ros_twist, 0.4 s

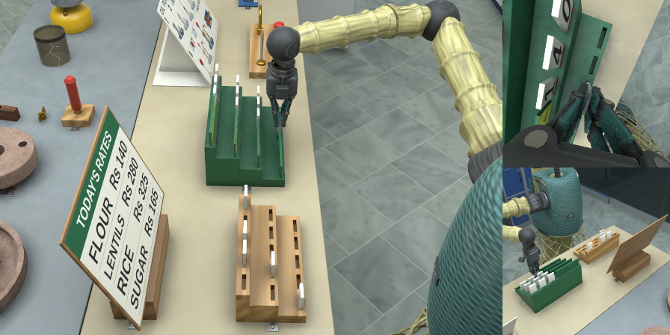R 612 -439 94, -1 -1 -100, -98 -20 1, 6. Camera 459 763 1027, 14 -72 -68, -98 -21 2

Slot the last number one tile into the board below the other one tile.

twist: {linear: {x: 0.000, y: 0.002, z: -0.019}, angular: {x: 0.00, y: 0.00, z: 0.00}}
gripper: {position: 0.000}
